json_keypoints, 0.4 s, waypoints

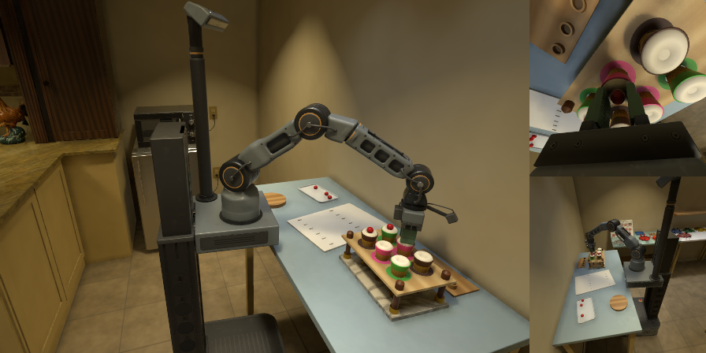R 527 -301 1017, 0 -1 -100, -55 -84 0, 27. Base. Camera -61 -987 1522, 19 91 -37, 98 -20 1
{"arm": {"points": [526.8, -300.2, 1136.6, 540.0, -281.3, 1016.5, 514.4, -320.4, 1016.7]}, "base": [0.0, 0.0, 0.000]}

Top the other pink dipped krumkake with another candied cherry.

{"arm": {"points": [526.8, -300.2, 1136.5, 541.0, -279.9, 1016.4, 513.6, -321.8, 1016.5]}}
